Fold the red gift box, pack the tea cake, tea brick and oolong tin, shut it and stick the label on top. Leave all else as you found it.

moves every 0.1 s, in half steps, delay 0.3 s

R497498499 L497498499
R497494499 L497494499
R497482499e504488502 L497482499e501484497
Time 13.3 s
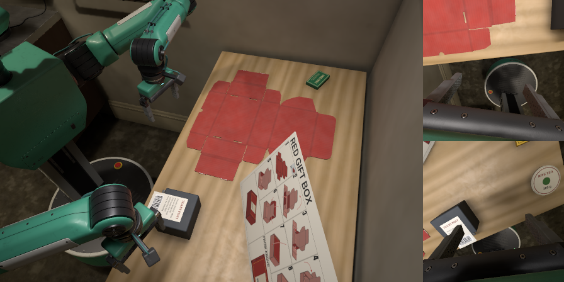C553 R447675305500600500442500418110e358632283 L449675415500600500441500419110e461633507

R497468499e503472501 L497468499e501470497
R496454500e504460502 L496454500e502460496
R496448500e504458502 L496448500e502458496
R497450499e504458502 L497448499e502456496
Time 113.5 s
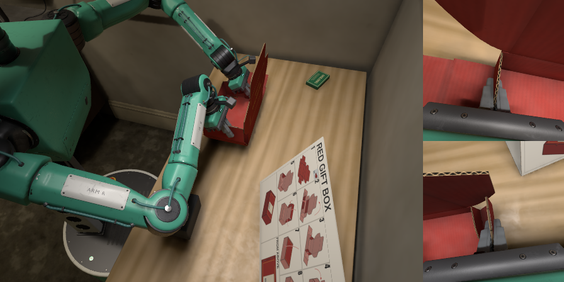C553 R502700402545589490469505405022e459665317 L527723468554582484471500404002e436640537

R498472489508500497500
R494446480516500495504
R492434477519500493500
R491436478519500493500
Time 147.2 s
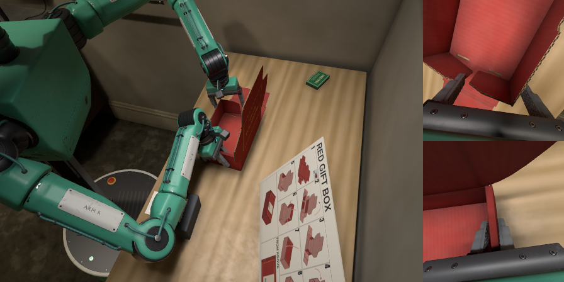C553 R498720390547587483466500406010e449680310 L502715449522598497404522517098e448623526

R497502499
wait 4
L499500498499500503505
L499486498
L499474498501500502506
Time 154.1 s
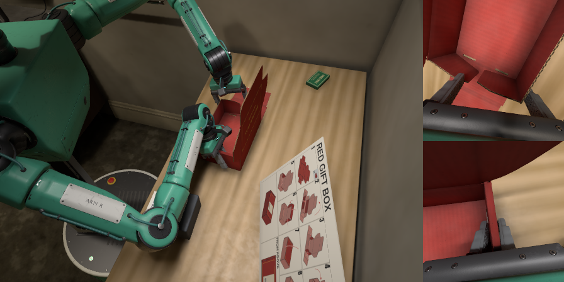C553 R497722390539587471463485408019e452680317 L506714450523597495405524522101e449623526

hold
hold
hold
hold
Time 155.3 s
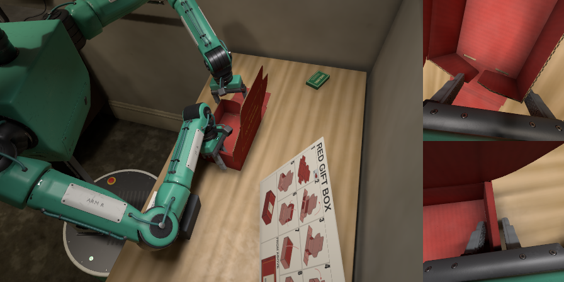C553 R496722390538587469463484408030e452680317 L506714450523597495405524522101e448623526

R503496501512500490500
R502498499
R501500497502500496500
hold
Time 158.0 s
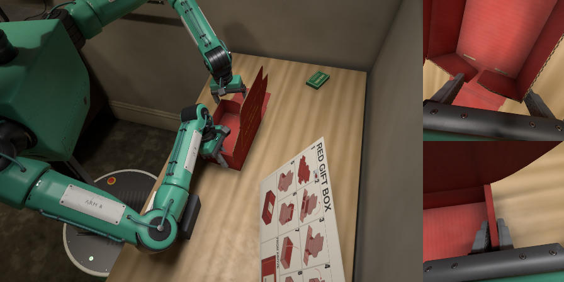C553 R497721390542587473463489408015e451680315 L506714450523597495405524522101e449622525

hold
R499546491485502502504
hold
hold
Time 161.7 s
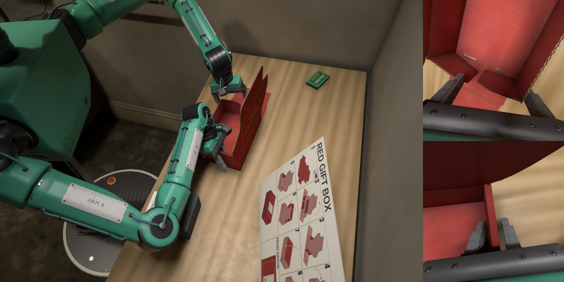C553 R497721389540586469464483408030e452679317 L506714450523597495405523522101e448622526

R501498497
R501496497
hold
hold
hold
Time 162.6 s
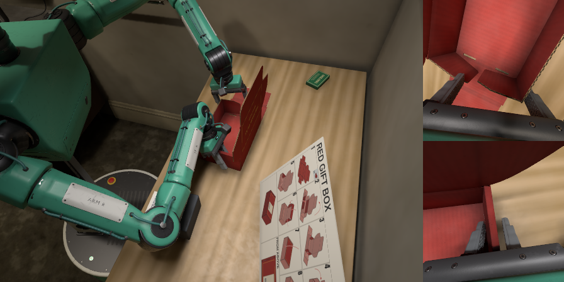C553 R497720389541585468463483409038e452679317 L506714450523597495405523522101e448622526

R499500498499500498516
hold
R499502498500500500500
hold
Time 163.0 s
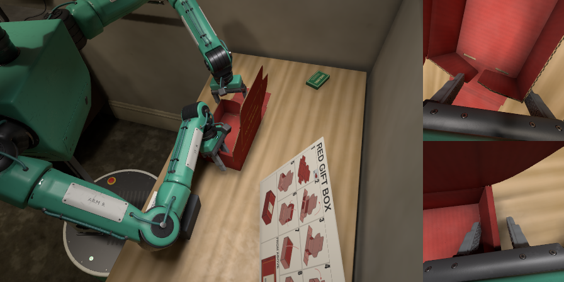C553 R497720389541585467463483409062e452679317 L506714450523597495405523522101e448622526

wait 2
R499504498
R499510498e503496501
R499514498
R499518498
R501520497
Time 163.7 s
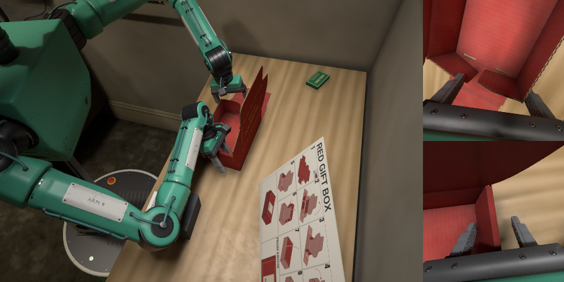C553 R497721389541585468463483409062e452679317 L506714450523597495405523522101e448622526

hold
hold
hold
hold
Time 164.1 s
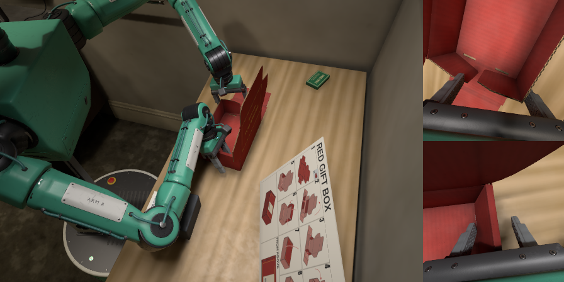C553 R497721389540586469463484408062e452679317 L506714450523597495405524522101e448622526

hold
hold
hold
hold
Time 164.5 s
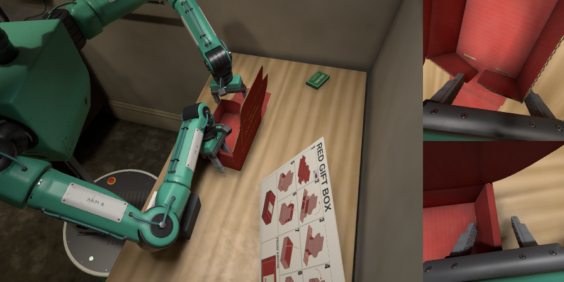C553 R497721389539586469463484408062e452679317 L506714450523597495405524522101e448622526

hold
hold
hold
R501504494
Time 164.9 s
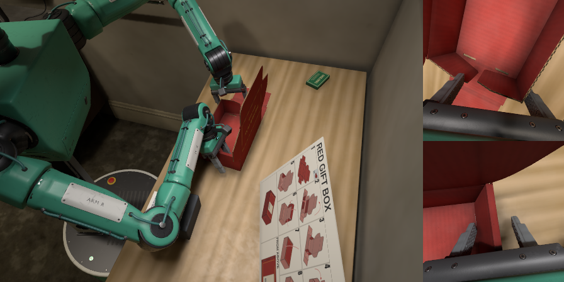C553 R497721389539586469463484408062e452679317 L506714450523597495405524522101e448622526

R500494496498502501518
R493500500509506522500
R484508505517510541500e507488500
R486512504513508532500e513476499
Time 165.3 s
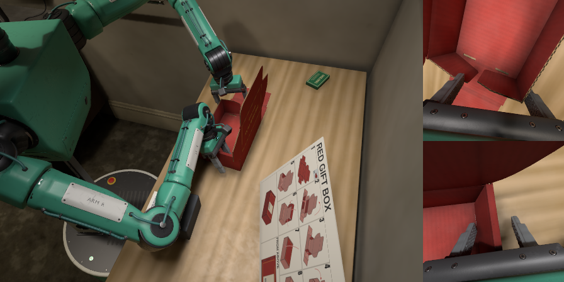C553 R497721389538587468463483409072e452679317 L506714450523597495405524522101e448622526

R494512502e510480496
R496516498e505488497
R496520498e503492498
R498520497e503496501
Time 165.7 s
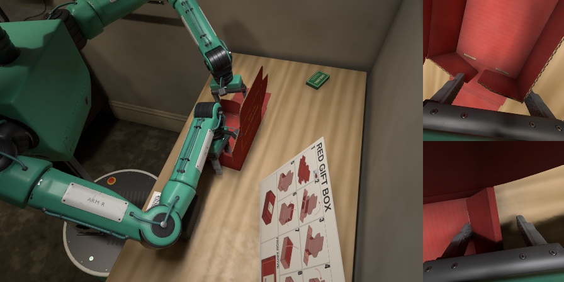C553 R495722390518595475462483409079e454676316 L506714451523597495405524522101e448622526

hold
hold
hold
L497508499
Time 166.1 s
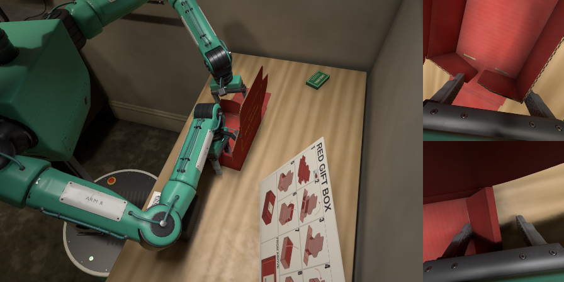C553 R495723390519595476462485409079e455673315 L506714450523597495405523522101e448622526

L499504498
L499502498
L499500498
hold
hold
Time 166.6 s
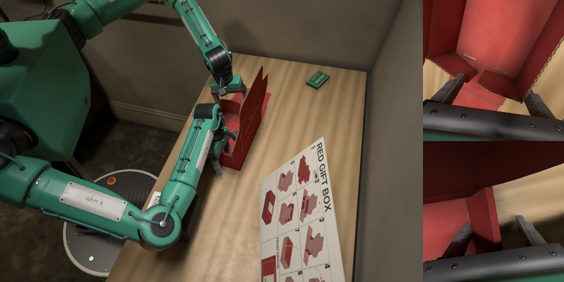C553 R495723390519595477462485409079e455674315 L506713450522597495405523522101e449622526

hold
L500500500
L502498499
hold
hold
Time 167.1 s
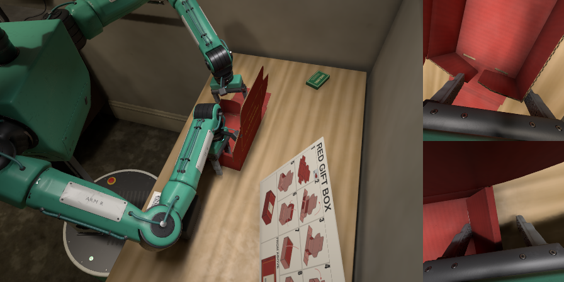C553 R495723390519595477462485409079e455673315 L506713450521598495405522522101e449622526

L503498498
L505496497
hold
hold
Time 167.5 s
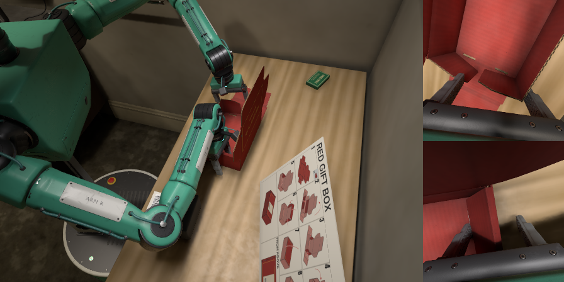C553 R495723390519595477462485409079e455673315 L506713450521598495405521522101e449622525

L501498497
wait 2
R496518498492498495500
R498516497489496486500
R501514494485496481500
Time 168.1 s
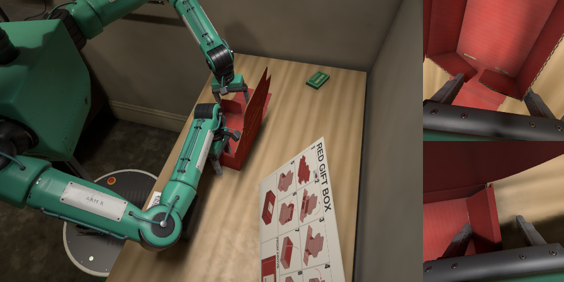C553 R495723390519595477462485409079e455673315 L507712450521598495405521522102e449622525

R506512491485496481500
R511512491485496481500
R511512488485498481460
R510512489489500486460
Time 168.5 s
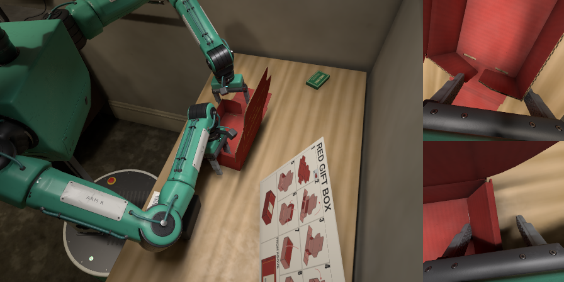C553 R495722390531591473462485409079e455673315 L507712450521598495405521522101e449622525

R505514490492500491460
R501512490496500493460
R501514490497502495460
hold
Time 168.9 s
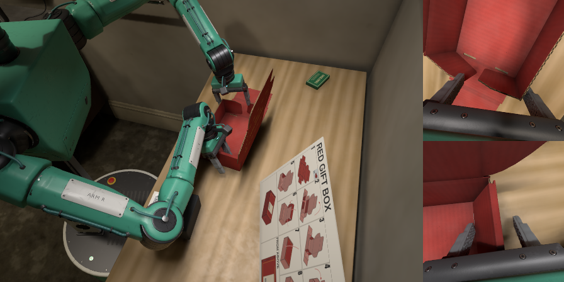C553 R497722390539587469463483409047e456672316 L507712450521598495405521522101e449622525

hold
hold
R499518491
hold
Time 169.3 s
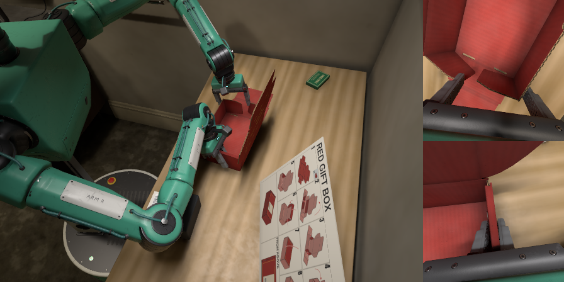C553 R497721390540587472462487408016e455672315 L507712450520598495405521522101e449622525

hold
R499526491
R499534491
R499542491
R499548491486500500512
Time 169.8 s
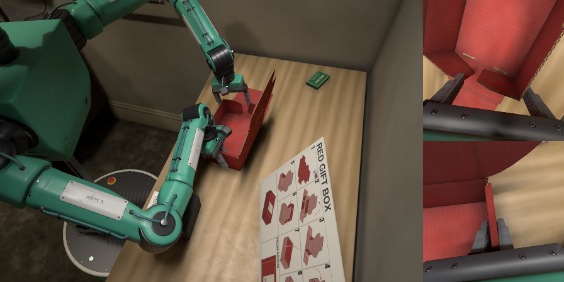C553 R497721390540587472462488408015e455672314 L507712450520598495405521522101e449622525

R498550489
hold
hold
hold
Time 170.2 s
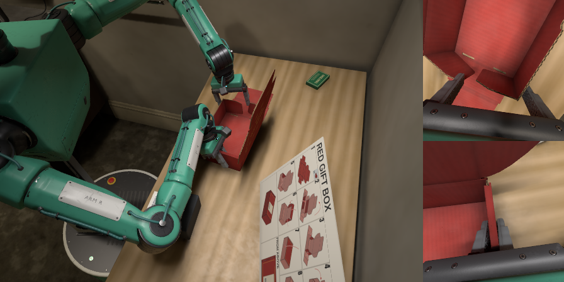C553 R497722390539588473462488408027e455673314 L506712450521598495405521522101e449622525

hold
hold
hold
R505544492
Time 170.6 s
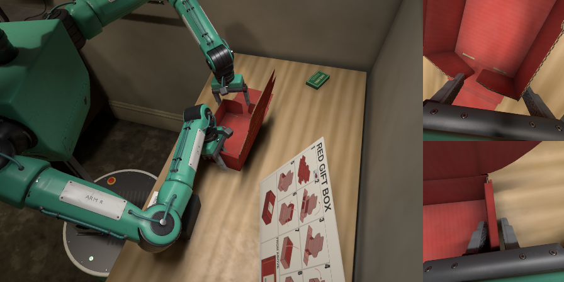C553 R497723390537589472463486408027e455673315 L506712450521598495405521522101e449622525

R505550492
hold
R504550491
R503502501500500500500
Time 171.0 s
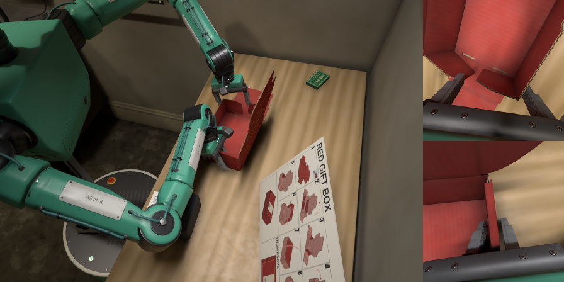C553 R497723390537589472464486408027e455673315 L506712450521598495405521522101e449622525

hold
hold
hold
hold
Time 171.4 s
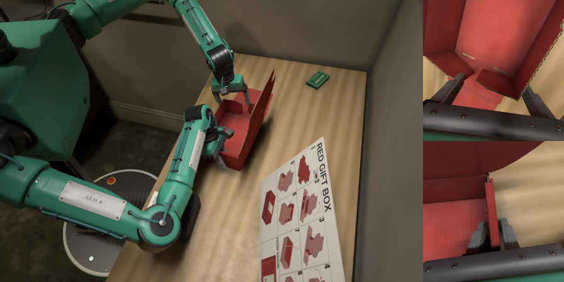C553 R497723390533591475465488407027e455674314 L507713450520598495405521522101e449622525

R496502498
R496500498
R499498498
R499494498
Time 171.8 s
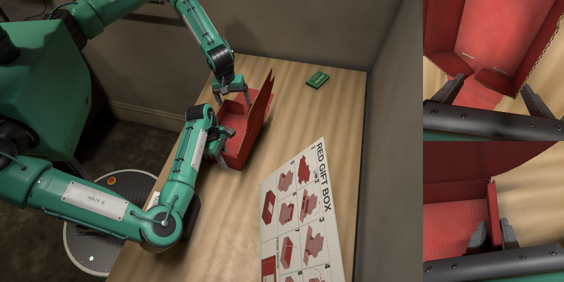C553 R497723390535590473464487408027e455673315 L507712450520598495405521522101e449622525

R499492498
R499492498
hold
hold
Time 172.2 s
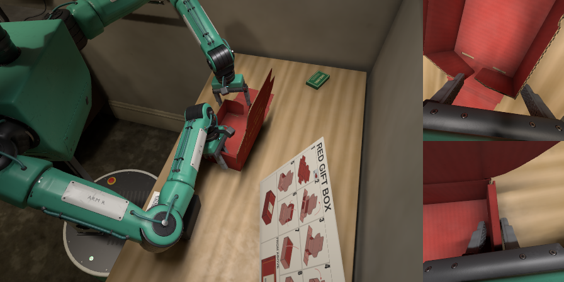C553 R497722390536589473464486408027e455673315 L507712450520598495405521522101e449622525

hold
R497496499500500500524 L503458501494490502493
R497494499500500500540 L508422502486476504478
R497492499500500500540 L516436506478460507500
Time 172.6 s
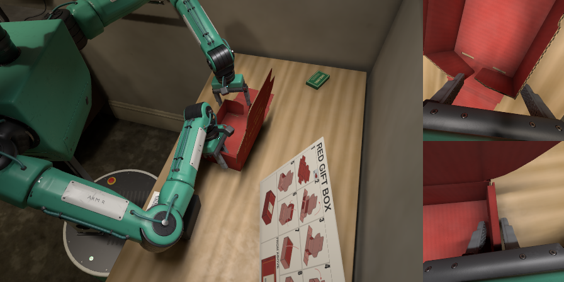C553 R497721390536589472464486408027e455673315 L507712450520598495405521522101e449622525

R497494499500500500540 L523474507470448509486e488508515
R499494498500500500529 L526498507467442511500e490518514
R500494500501500502514 L528498506465440512486e488520515
R498500511502506511500 L524498508464440511500
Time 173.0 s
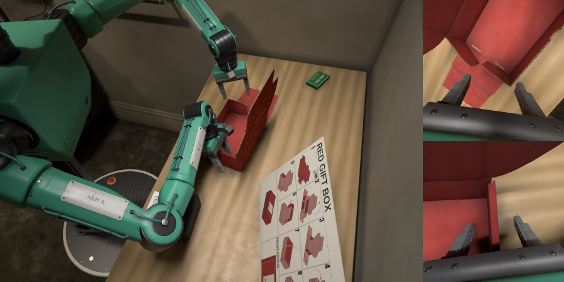C553 R497720390536589472464486408091e455672315 L510701451518597485402517492065e445620530

R495506522504510521505e507500533 L524498508466440510486
R494508528507512526500e511488536 L527498509467440511500
R495508527507512526500e516478533 L528500506467440511485
R498512515505506516500 L529504505466440510500
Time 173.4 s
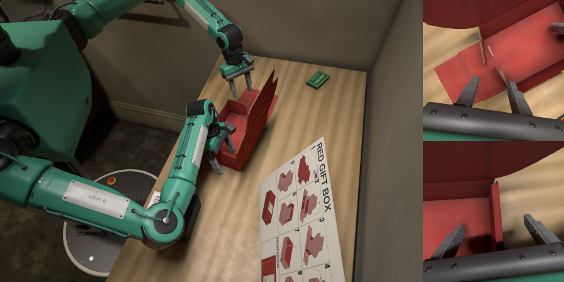C553 R497720393528592472462484409110e456673318 L517701453521593469415501447037e441624534

R499516503503502505500 L529514505468444509493
R498524497 L526548500474454507500
R498530497498500501500 L522580491480466506500
R498530497 L506572468490482504500e523532476
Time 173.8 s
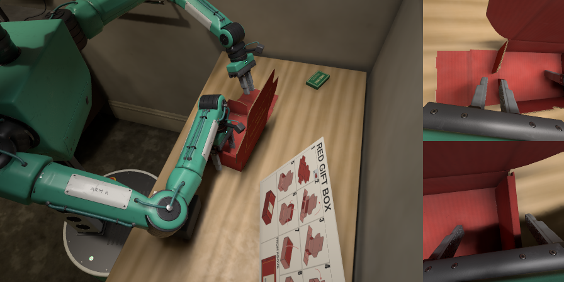C553 R497722397515596475459483410109e458670322 L523703455530585458447478418015e438628536

L487544449e526508474
L479518437e524496475
L479506437500500500500e525500472
L489502441e527498468
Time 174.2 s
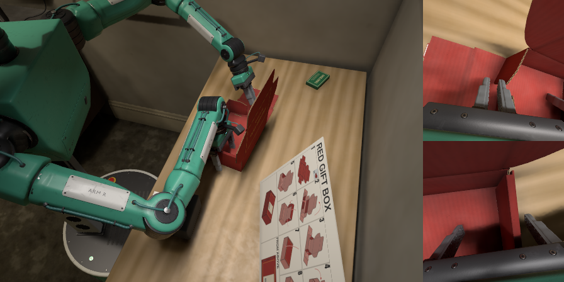C553 R497722397517596477458486410107e457671321 L524716449535582455461469413015e442634532

L497502447
L512500455
L520500464
L525498472
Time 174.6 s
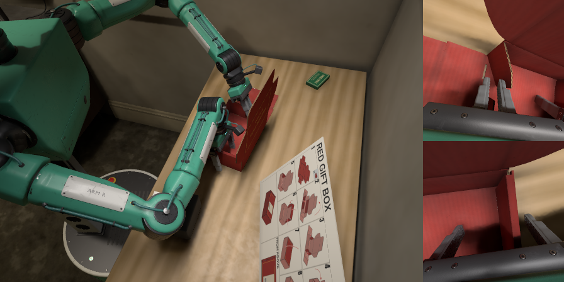C553 R497722397517596478459486410107e457671321 L522717437535582455461469413014e448634527

L526498481
L517498489
hold
hold
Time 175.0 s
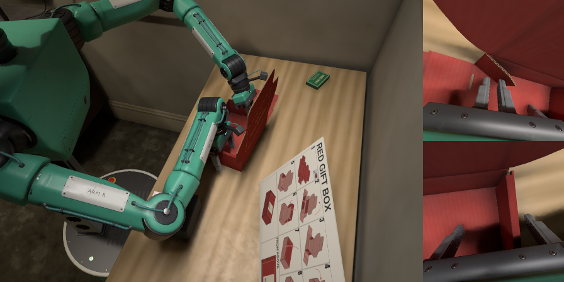C553 R497722397517596478459487410107e457671321 L527717430534582455461469413015e452635521

L500500500
L502500499
L507500496500502500500
L512500493500504500500
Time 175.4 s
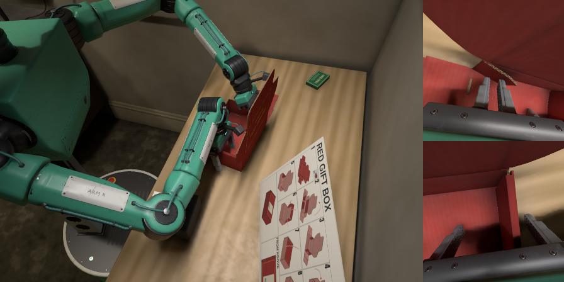C553 R497722397517596478459487410107e457671321 L527717430535582455461469413014e453635520

L516498492500506500500
L515498493
L510498494499502498500
L503500498
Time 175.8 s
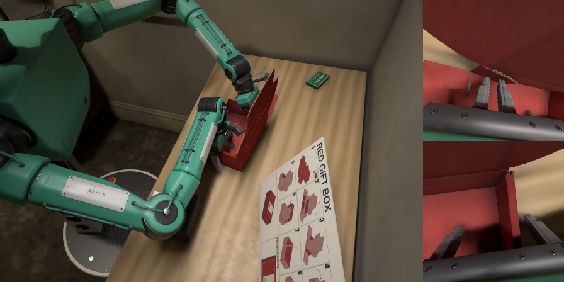C553 R497722397517596478458487410108e457671321 L529716429533583454458469414014e454636519

L485496517e488490519
L470492543500500500500
L483486582504500502500
L508484613511502507500
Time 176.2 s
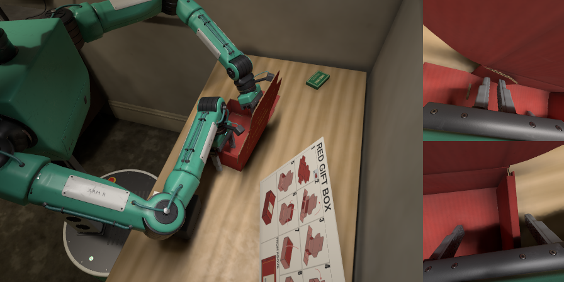C553 R497722397517596478458487410108e457671321 L529716430533582454457469415015e453635520

L532490626523506514500e484486520
L549498625534508521500e514478484
L562508621543508527500e542482447
L568520615548506531500
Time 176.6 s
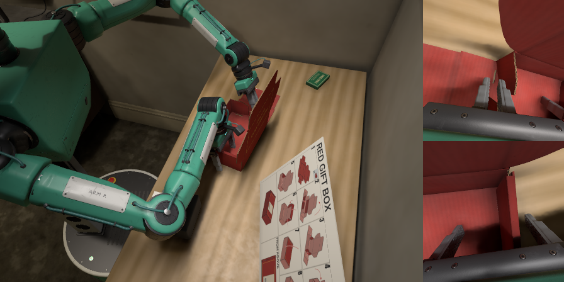C553 R497722397517596478458487410108e457671321 L529713451528588461457475413015e446633528

L564540601544504529500
L553558587538504526500
L530554552524502516500
L511542517
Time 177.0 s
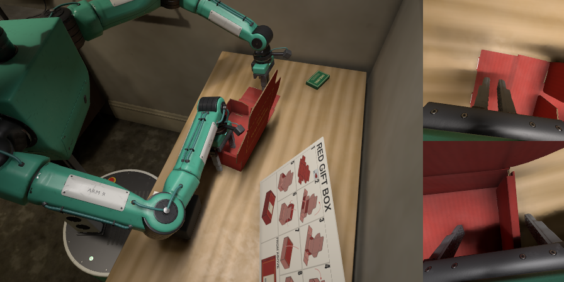C553 R497722397517596478458487410108e457670321 L543718476507599489456494410015e457633514

L501524502
hold
hold
hold
